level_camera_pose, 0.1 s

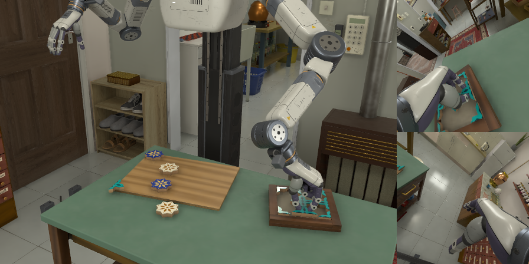R -468 303 1499, 0 100 0, -54 0 -84, 96, tips 15 -12 123, 21 106 124, 4 106 125, -13 107 122, -28 104 102. L 283 592 908, 0 100 -1, -99 0 12, 5, tips 15 -33 124, 15 -61 125, 7 -45 63, -10 -43 55, -22 -42 51. Base. Camera 631, 0 39 92, 100 -1 0
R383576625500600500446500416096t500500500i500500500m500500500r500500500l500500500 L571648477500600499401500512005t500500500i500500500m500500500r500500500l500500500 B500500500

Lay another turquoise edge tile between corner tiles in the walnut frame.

L571649477500600498401500512000t502485495i503515495r500501500l500500501
